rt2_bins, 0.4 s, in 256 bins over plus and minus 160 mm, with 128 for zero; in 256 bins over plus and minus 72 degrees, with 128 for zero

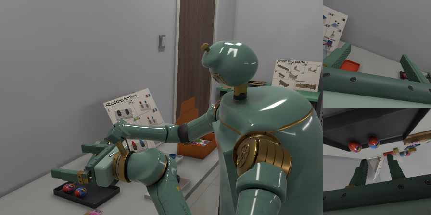R 612 -219 83, 41 75 -53, -88 47 -1, 42. L 554 247 322, 94 -34 -7, -33 -93 13, 110. Base. Camera 336 1022 650, 2 -97 -24, -100 -3 2

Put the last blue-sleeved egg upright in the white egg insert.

0 136 138 116 128 128 127 157 128 128 128 128 128 128 0 128 128 128
